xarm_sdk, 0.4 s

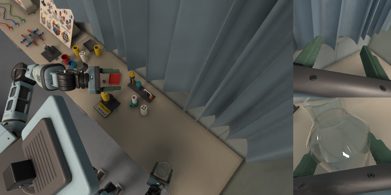R 373 -332 80, 92 20 -33, 21 -98 -1, 82. L 491 48 538, 70 -69 -18, -71 -70 -8, 70. Base. Camera 219 -314 1282, 34 25 -91, 61 -79 1
right.set_servo_cartesian([373.0, -332.4, 80.2, -178.9, -70.4, 10.9])
right.set_gripper_position(635)
left.set_servo_cartesian([490.7, 47.6, 537.6, -155.6, -78.8, -69.3])
left.set_gripper_position(542)
base.move(0.0, 0.0, 0.0)

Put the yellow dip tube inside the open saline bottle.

right.set_servo_cartesian([388.5, -252.7, 80.2, -179.7, -70.7, 23.9])
right.set_gripper_position(558)
left.set_servo_cartesian([546.1, 60.6, 424.2, -173.5, -69.4, -24.5])
left.set_gripper_position(290)
